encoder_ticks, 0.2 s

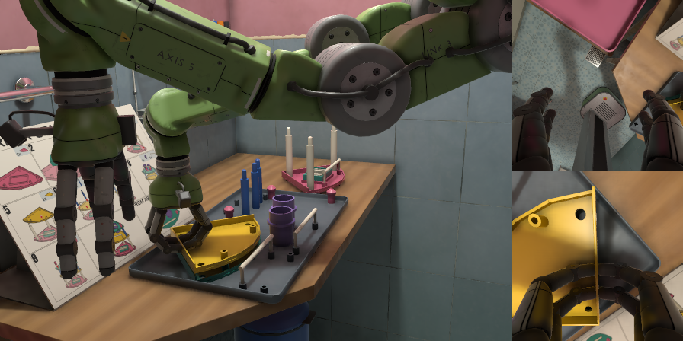R joints -41 48 15 14 27 -91 6, 516 188 28, 0 0 -100, 47 88 0, 0, tips 18 -8 130, 18 6 130, -18 7 130, -18 -8 130. L joints 46 -36 93 58 114 155 -156, 330 452 196, 0 0 -100, 71 -70 0, 126, tips 18 74 147, 18 -74 147, -18 -74 147, -18 74 147. Torso joints 761. Base. Camera -141 731 409, 63 -73 -27, -77 -64 -4
1576,2591,2214,2209,2354,1015,2121,0,18,-8,130,18,6,130,-18,7,130,-18,-8,130,2568,1640,3106,2713,3346,3812,272,126,18,74,147,18,-74,147,-18,-74,147,-18,74,147,761,0,0,2048

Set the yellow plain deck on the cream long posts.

1577,2553,2287,2206,2372,972,2139,0,18,5,120,18,-14,114,-18,-14,114,-18,15,114,2568,1640,3106,2713,3346,3812,272,126,18,74,147,18,-74,147,-18,-74,147,-18,74,147,761,0,0,2048
